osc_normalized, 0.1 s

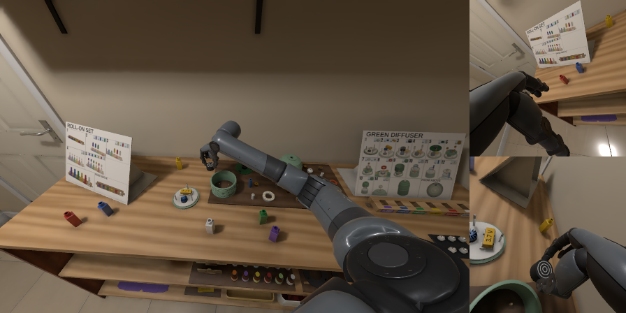R 693 -176 119, 0 0 -100, 87 49 -1, 18, tips 15 22 124, 25 69 125, 6 44 65, -13 42 57. L 427 428 291, -1 1 -100, -100 0 1, 96, tips 17 13 122, 29 -106 123, 6 -107 125, -18 -107 121. Base. Head -25 38. Camera 128 -37 611, 71 -33 -62, -43 -90 0

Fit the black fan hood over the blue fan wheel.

[-0.055, 0.132, -0.001, 0.000, 0.000, 0.000, 0.94, 0.000, 0.000, 0.000, 0.000, 0.000, 0.000, 0.000, 0.006, -0.003, -0.001, 0.007, -0.006, 0.000, 0.000, 0.000, 0.000, 0.000, 0.000, -1.00, 0.000, 0.000, 0.000, 0.000, 0.000, 0.000, 0.000, 0.000, 0.000, 0.000, 0.000, 0.000, 0.000, 0.000, 0.000, 0.000, 0.000]
